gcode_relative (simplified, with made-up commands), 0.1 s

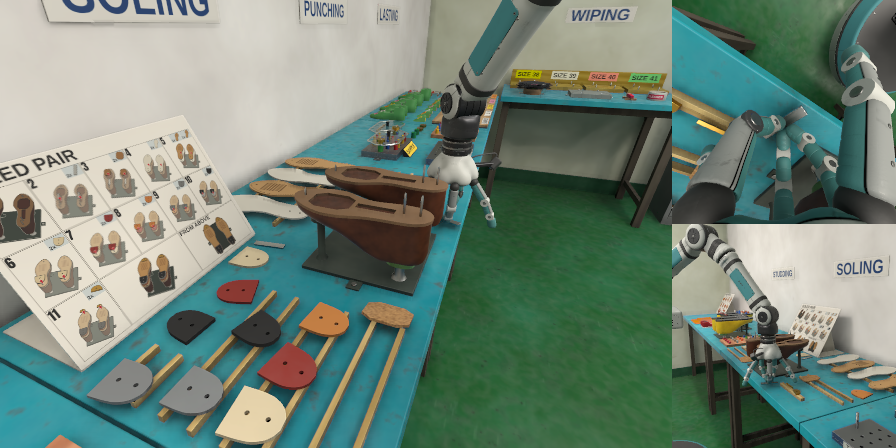R 425 -452 825, 0 0 -100, 35 94 0, 4, tips 0 -11 145, 94 -30 143, 7 7 146, -6 7 146, -97 -31 141. Base. Camera 356 332 1209, 36 -80 -48, -92 -40 -1

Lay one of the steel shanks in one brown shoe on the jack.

G91 G1 X0.3 Y0.3 Z0.7 A0.0 B0.0 C0.0 S0.0
